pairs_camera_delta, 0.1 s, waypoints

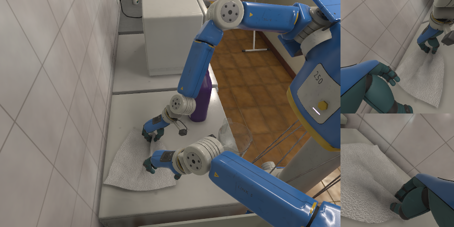R -66 107 882, -3 66 75, -100 -1 -3, 1, tips 16 45 122, 19 62 125, 4 61 125. L -16 182 659, 0 66 75, 93 29 -25, 60, tips 15 -9 124, 21 -84 125, 4 -84 125. Base. Camera 763, 0 -66 -75

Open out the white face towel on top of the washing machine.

R: position x=+0 y=+0 z=+0 rotation rx=+0.0 ry=-0.2 rz=+0.1 grip=-1 thumb thumb_x=+3 thumb_y=+23 thumb_z=-12 index index_x=+1 index_y=-22 index_z=-9 middle middle_x=+1 middle_y=-10 middle_z=-4 | L: position x=+0 y=+1 z=-1 grip=+1 thumb thumb_x=+0 thumb_y=+0 thumb_z=+0 index index_x=+0 index_y=+0 index_z=+0 middle middle_x=+0 middle_y=+0 middle_z=+0 | base forward=+0 left=+0 turn_left=+0.0
